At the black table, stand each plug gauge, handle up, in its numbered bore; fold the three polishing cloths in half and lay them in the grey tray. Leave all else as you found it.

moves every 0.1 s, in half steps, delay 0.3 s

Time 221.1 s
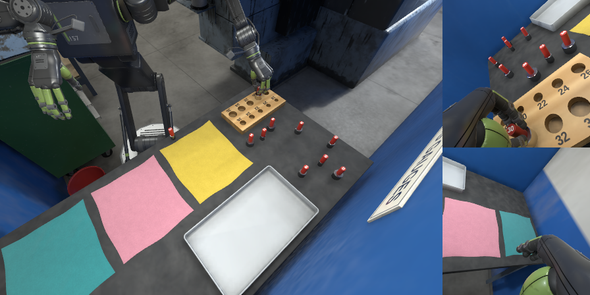C556 R389609364500600500506500400096t515488623i521606624m504606625r487607622l472604602e310563379 L540660431505600498436505576007t515466624i524446625m505442626r489457556l478458551e491570505

L498502500
L496504500
L496504502
L498504502
L498504500
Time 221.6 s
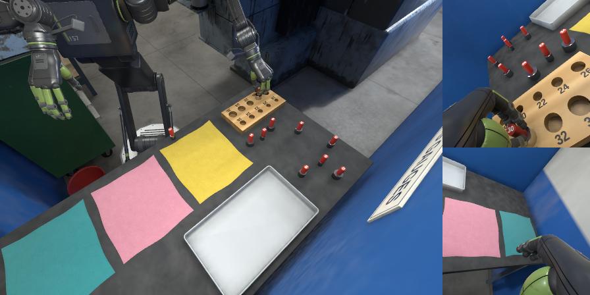C556 R389609364500600500506500400096t515488623i521606624m504606625r487607622l472604602e310563379 L540661431506600498436505576007t515466624i524446625m505442625r489457556l478458551e491570505

L496504500
L496504502
L498504502
L498504500
L496502500
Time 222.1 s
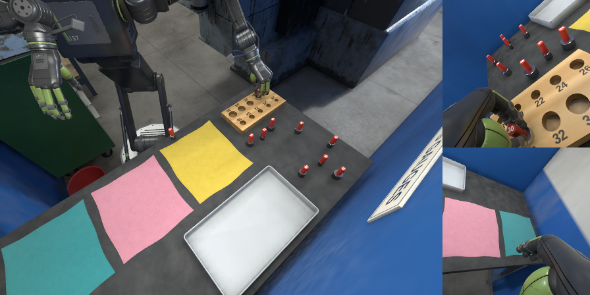C556 R389609364500600500506500400096t515488623i521606624m504606625r487607622l472604602e310563379 L540663431506600498435505576007t515466624i524446625m505442625r489457556l478458551e492572505

L496502502
L498496500
L498496500
hold
hold
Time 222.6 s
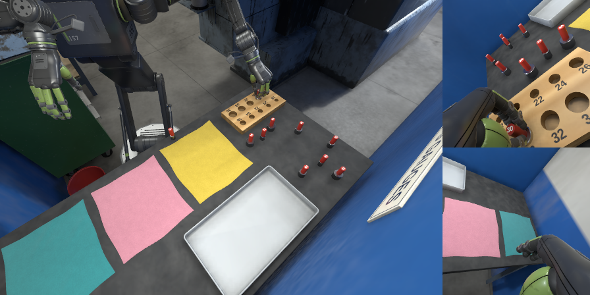C556 R389609364500600500506500400096t515488623i521606624m504606625r487607622l472604602e310563379 L540664431506600497436506576007t514466624i524446625m505442625r489457556l478458551e492573505

hold
hold
L498498502t501482494i498507497m500512495
Lt500492498i499503499m500505498
Lt500501500i500499500m500499500
L496498502t500503500i500497500m500497500
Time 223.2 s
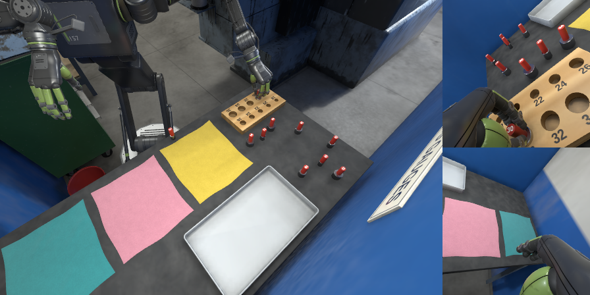C556 R389609364500600500506500400096t515488623i521606624m504606625r487607622l472604602e310563379 L540664431506600498436505576007t514466624i524446625m505442625r489457556l478458551e492573505

Lt500504500i500495500m500496500
Lt501514500i502481500m500486499r500501504l501502502
Lt501512500i500481500m500485499r500501503l501502503
Li500487500m501490499r500502507l501502506
Lm501497500r500501504
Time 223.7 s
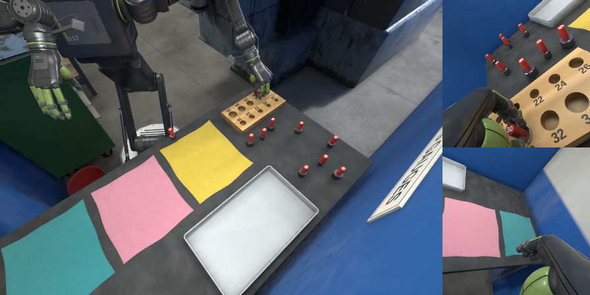C556 R389609364500600500506500400096t515488623i521606624m504606625r487607622l472604602e310563379 L540664431506600498436505576013t514469624i523443625m505438626r489457556l478458551e492573505

hold
Lm500501500r500500502l500500502
hold
Lr500500502l500500502
Lr500500502
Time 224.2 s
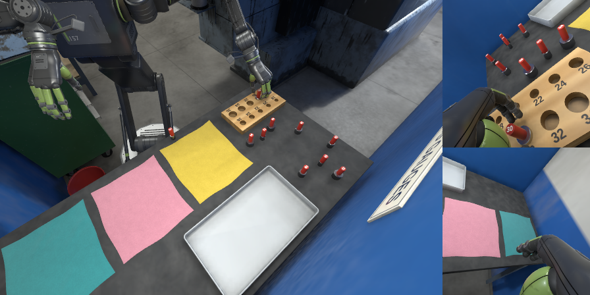C556 R389609364500600500506500400096t515488623i521606624m504606625r487607622l472604602e310563379 L540664431506600498436505576040t515481624i524426625m506426625r490459563l478461558e492573505

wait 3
L498490502
L498482500
L498470500
L496458500
L500446492
L505440478500500502500
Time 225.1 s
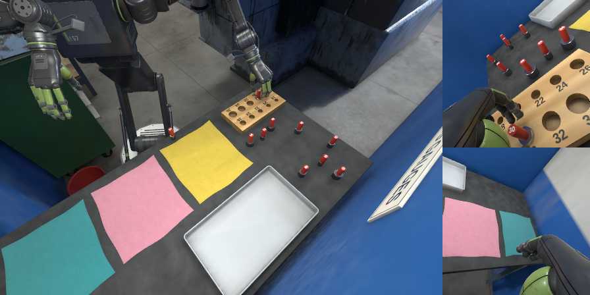C556 R389609364500600500506500400096t515488623i521606624m504606625r487607622l472604602e310563379 L540662431506600498435506576040t515481624i524426625m506426625r490459565l478461559e492572505

L507456452
L514480428502500502500
L520494417502500504500
L520498415
L518498416500500502500
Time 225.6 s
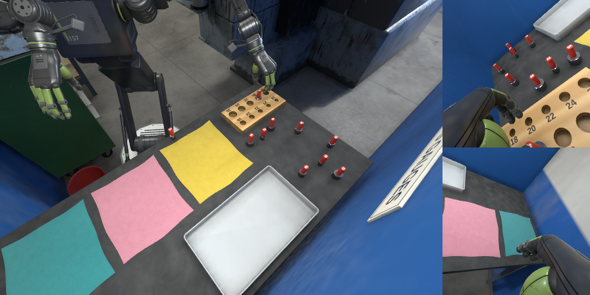C556 R389609364500600500506500400096t515488623i521606624m504606625r487607622l472604602e310563379 L541649426505600498436505576040t515481624i524426625m506426625r490459565l478461559e492562501

L518496416500500502500
L516500424
L514510436500500500500
L509522456500500500500
L505530476500500500500
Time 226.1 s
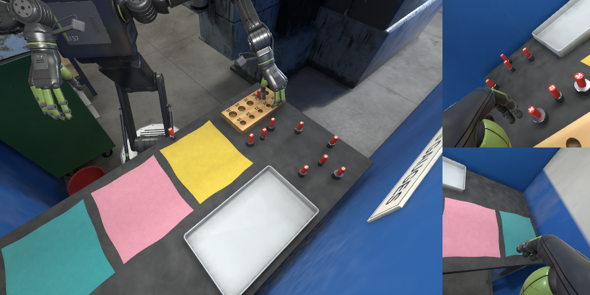C556 R389609364500600500506500400096t515488623i521606624m504606625r487607622l472604602e310563379 L547649402501600499436501577040t515481624i524426625m506426625r490459565l478461559e501572485

L500526492500500500500
L498518500
hold
L498500502
hold
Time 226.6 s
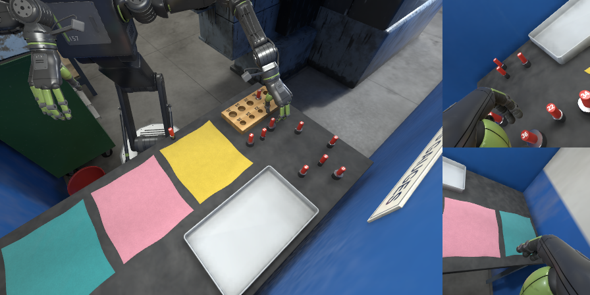C556 R389609363500600500506500400096t515488623i521606624m504606625r487607622l472604602e310563380 L550656391500600500436500577040t515481624i524426625m506426625r490459565l478461559e505579474

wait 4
L498494504
hold
hold
hold
L496502502
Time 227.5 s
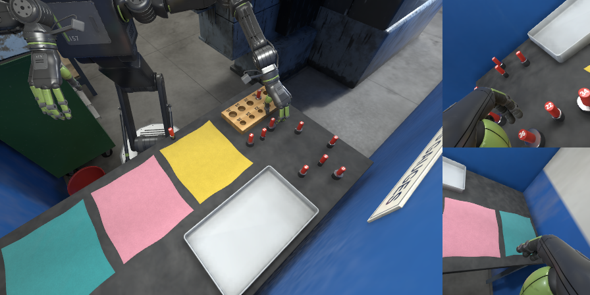C556 R389609364500600500506500400096t515488623i521606624m504606625r487607622l472604602e310563380 L550657391500600500436500577040t515481624i524426625m506426625r490459565l478461559e505579474

L498510502
L498518502
L498524502
L498528502
L498526500
L498516502
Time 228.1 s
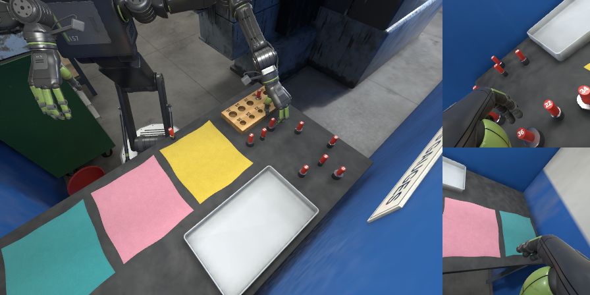C556 R389609364500600500506500400096t515488623i521606624m504606625r487607622l472604602e310563379 L550659391500600500436500577040t515481624i524426625m506426625r490459565l478461559e505580473

L498510502
hold
hold
hold
Lt500496500i500505500m500505500
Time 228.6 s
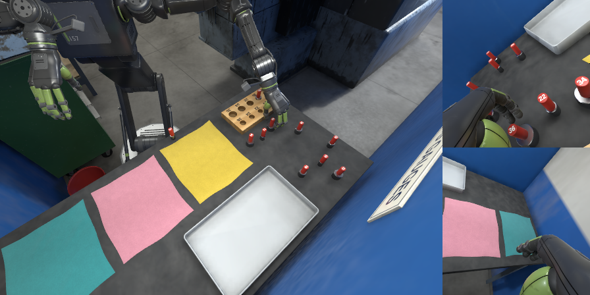C556 R389609364500600500506500400096t515488623i521606624m504606625r487607622l472604602e310563379 L550666391500600500436500577040t515481624i524426625m506426625r490459565l478461559e505582471

hold
Lt500496500i500505500m500505500
Lt500497500i500505500m500505500
Lt500497500i500505500m500505500
Lt500497500i500505500m500505500
Lt500497500i500505500m500505500
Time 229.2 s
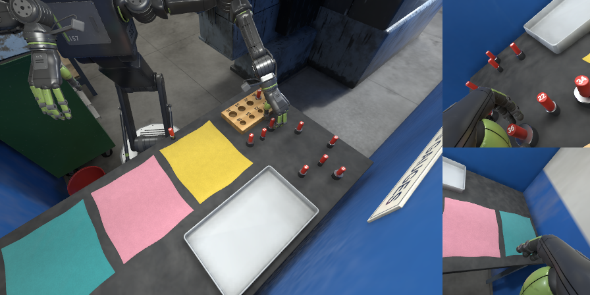C556 R389609364500600500506500400096t515488623i521606624m504606625r487607622l472604602e310563380 L550666391500600500436500577032t515477624i524430625m506431625r490459565l478461559e505582471

Lt500496500i500505500m500505500
Lt500496500i500505500m500505500
Lt500502500i500505500m500505500
Lt500503500i500505500m501500500
Li500505500m500499499
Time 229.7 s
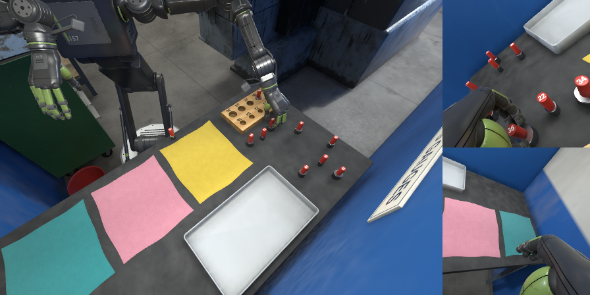C556 R389609364500600500506500400096t515488623i521606624m504606625r487607622l472604602e310563380 L550666391500600500436500577020t515473624i524438625m506438625r490459565l478461559e505582471

Li500505500
Lt500499500i500502500m500501500
Lt500494499i499502498m500504499
Lt501489498i498504498m500506498r500500497l501500498
Lt501486496i498506497m499507497
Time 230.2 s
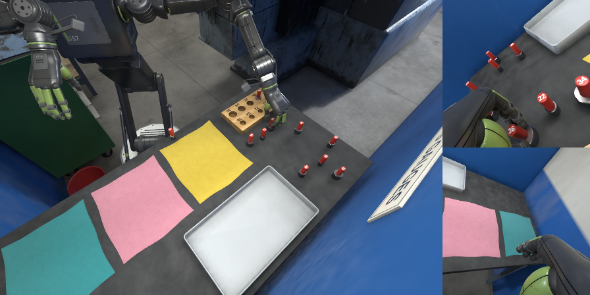C556 R389609364500600500506500400096t515488623i521606624m504606625r487607622l472604602e310563380 L550666391500600500436500577018t515475624i524445626m506439625r490459565l478461559e505582471

Lt501491498i499504499m500505498r500500497l501499497
Lt500494499r500500497
Ll501499498
Lr500500497l500500498
Ll500500498
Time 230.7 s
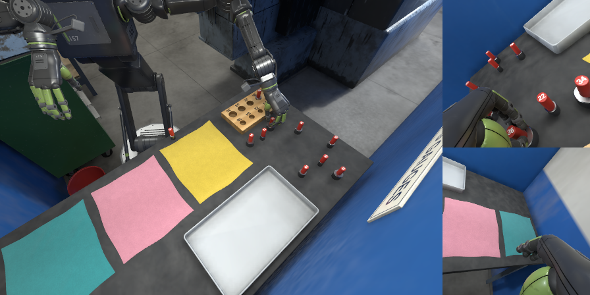C556 R389609364500600500506500400096t515488623i521606624m504606625r487607622l472604602e310563380 L550666391500600500436500577009t516468623i523447625m506442624r490459563l479461557e505582471

Lt500493498r500499497l500500498
L496492502i499504498m499505498r500499497l500499498
L496484502t500492498l500499498
L498468502t500491498i499505499m499507498r500499498l500499498
L498452502t501489497i499505499
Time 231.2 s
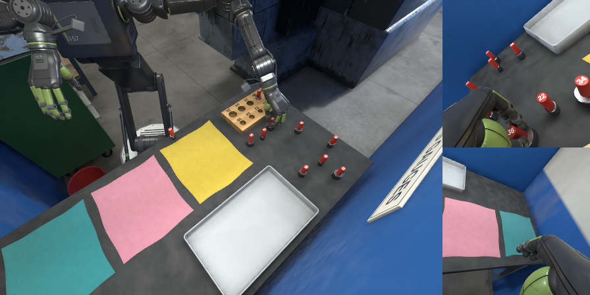C556 R389609364500600500506500400096t515488623i521606624m504606625r487607622l472604602e310563380 L550666391500600500436500577009t515469624i523447625m507442625r490459559l478460554e505582471

L496436502t501488497i499506498m500508497r500499499
L496422502t501487497i499506498m500509497r500499499
L484420506m500509496e493488532
L460432515498500500500t501487496e489478542
L437454526e485468548
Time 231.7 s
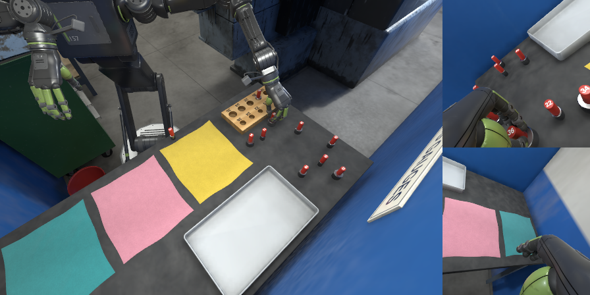C556 R389609364500600500506500400096t515488623i521606624m504606625r487607622l472604602e310563380 L550657391500600500436500577008t515468624i523449625m506443625r490458556l478459551e505579474

L419476534500500498500e483468546
L409492533e483476542
L407498535498500500500
L409498533
L411500534
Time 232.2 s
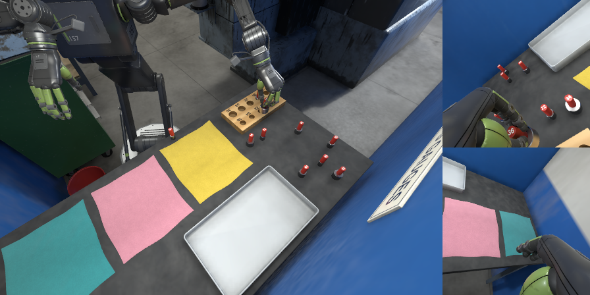C556 R389609364500600500506500400096t515488623i521606624m504606625r487607622l472604602e310563380 L538643396502600499436502577007t515468624i523449625m506443626r490457556l478459551e501572486

L419512532500502500500
L439532524
L462546515
L484548506
L496538502
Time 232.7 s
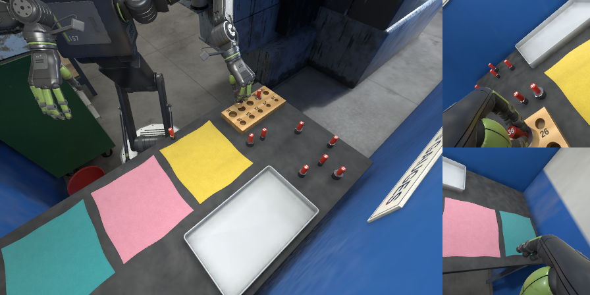C556 R389609364500600500506500400096t515488623i521606624m504606625r487607622l472604602e310563379 L515644405503600497436504577007t515468624i523449625m506443626r490457556l478459551e496567496

L498524502
L498510502t500487496m499510495
hold
L498496502
hold
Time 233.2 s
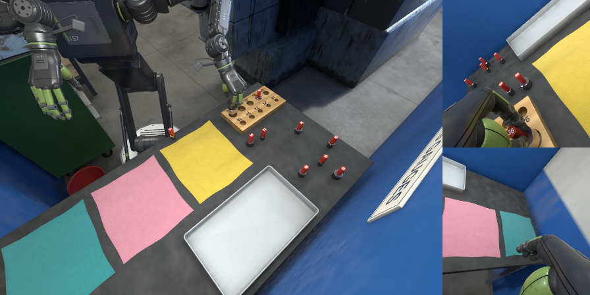C556 R389609363500600500506500400096t515488623i521606624m504606625r487607622l472604602e311563379 L510656406502600497436503577007t515468624i523449625m506443626r490457556l478459551e498571493

hold
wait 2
L498498502
L498500502
L500502500
L500502498
